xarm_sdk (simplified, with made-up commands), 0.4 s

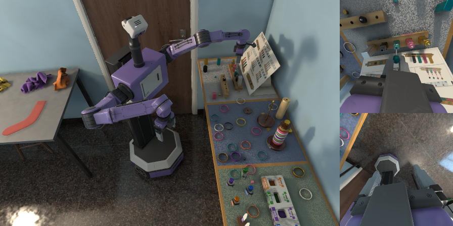R 450 -270 313, 0 0 -100, 0 -100 0, 94. L 448 614 173, 0 0 -100, -30 96 0, 18. Base. Camera 925 -753 1263, -43 48 -77, 80 59 -9
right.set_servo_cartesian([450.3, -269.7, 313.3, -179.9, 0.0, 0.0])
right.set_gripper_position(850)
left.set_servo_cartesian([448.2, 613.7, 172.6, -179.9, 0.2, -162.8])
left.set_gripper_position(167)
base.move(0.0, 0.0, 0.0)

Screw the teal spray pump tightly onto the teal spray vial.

right.set_servo_cartesian([450.2, -269.7, 313.4, -179.9, 0.0, 0.0])
left.set_servo_cartesian([446.7, 612.9, 155.7, -179.9, 0.2, -162.9])
left.set_gripper_position(113)
